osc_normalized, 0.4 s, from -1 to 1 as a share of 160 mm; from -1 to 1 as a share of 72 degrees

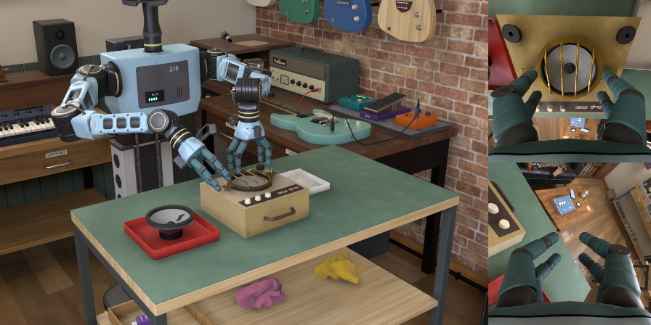R 722 -160 196, 77 29 -56, 62 -51 59, 28, tips 19 -22 131, 19 22 131, -19 22 131, -19 -22 131. L 583 29 153, 0 0 -100, -2 100 0, 92, tips 19 54 132, 19 -54 131, -19 -54 131, -19 54 131. Base. Camera 1906 -893 770, -77 53 -36, 57 82 -1

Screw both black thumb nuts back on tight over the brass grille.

[-0.397, 0.182, -0.044, -0.233, 0.162, 0.150, 0.49, 0.000, 0.000, 0.000, 0.000, 0.000, 0.000, 0.000, 0.000, 0.000, 0.000, 0.000, 0.000, -0.129, 0.153, 0.056, -0.005, 0.000, -0.027, -0.05, 0.000, -0.109, 0.001, 0.000, 0.115, 0.001, 0.000, 0.116, 0.002, 0.000, -0.111, 0.001, 0.000, 0.000, 0.000]
